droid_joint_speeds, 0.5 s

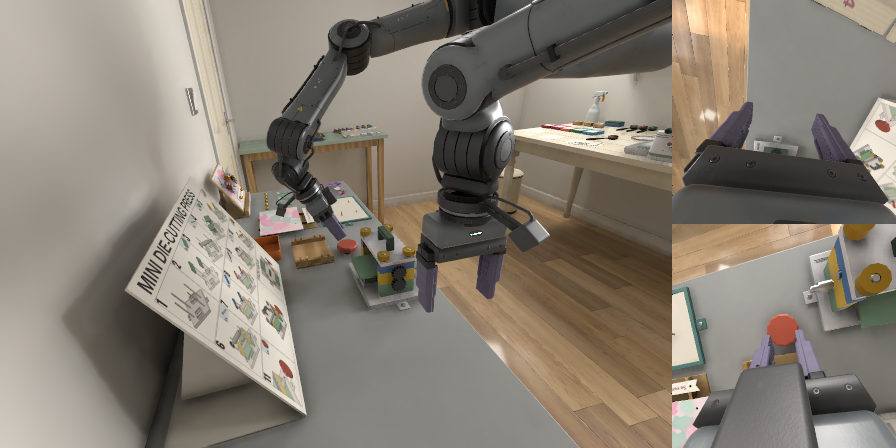R joints 82 6 -133 56 -68 40 -37, 455 -154 71, -49 0 -87, 5 100 -3, 33. L joints 87 52 -112 118 -69 -13 65, 374 251 147, 0 0 -100, 100 0 0, 83. Torso joints 601. Base. Camera 606 572 439, -18 -89 -42, -97 23 -7

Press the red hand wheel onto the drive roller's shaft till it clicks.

[-0.09, -0.05, -0.07, -0.11, 0.05, 0.05, -0.09, 0.65, 0.00, 0.00, 0.00, 0.00, 0.00, 0.00, 0.00, 0.12, 0.000, 0.000, 0.000, 0.000]
